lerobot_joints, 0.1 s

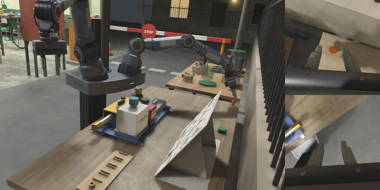R joints -3 17 -57 82 2 72 -41, 352 -537 338, 0 0 -100, -17 -99 0, 36. L joints 40 67 -2 35 -13 42 -4, 607 650 72, 33 22 -92, 54 -84 0, 45. Torso joints 580. Base. Camera 1195 -920 592, -64 68 -35, 71 70 7
{"right_j1.pos": -2.9, "right_j2.pos": 17.5, "right_j3.pos": -56.5, "right_j4.pos": 81.9, "right_j5.pos": 1.7, "right_j6.pos": 72.4, "right_j7.pos": -40.8, "right_grip.pos": 33, "left_j1.pos": 39.9, "left_j2.pos": 67.1, "left_j3.pos": -1.6, "left_j4.pos": 34.5, "left_j5.pos": -13.3, "left_j6.pos": 42.3, "left_j7.pos": -3.7, "left_grip.pos": 40, "t1.pos": 579.9, "forward.pos": 0.0, "left.pos": 0.0, "turn_left.pos": 0.0}

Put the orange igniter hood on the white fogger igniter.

{"right_j1.pos": -2.9, "right_j2.pos": 17.5, "right_j3.pos": -56.5, "right_j4.pos": 81.9, "right_j5.pos": 1.7, "right_j6.pos": 72.4, "right_j7.pos": -40.8, "right_grip.pos": 33, "left_j1.pos": 39.7, "left_j2.pos": 66.9, "left_j3.pos": -1.8, "left_j4.pos": 35.1, "left_j5.pos": -13.4, "left_j6.pos": 41.8, "left_j7.pos": -3.4, "left_grip.pos": 40, "t1.pos": 579.9, "forward.pos": 0.0, "left.pos": -0.2, "turn_left.pos": 0.0}
